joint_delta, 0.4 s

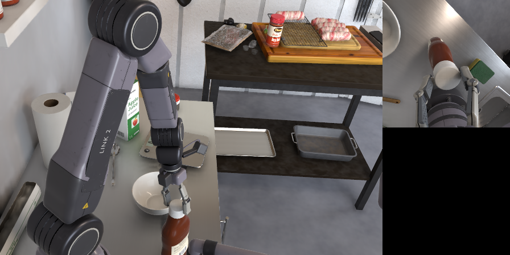R joints 18 21 144 -34 18 30, 238 -115 207, -5 -17 -98, -26 -95 17, 43. Camera -324 -305 894, 76 23 -61, 34 -94 7

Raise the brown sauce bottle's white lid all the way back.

R530495495626493348491
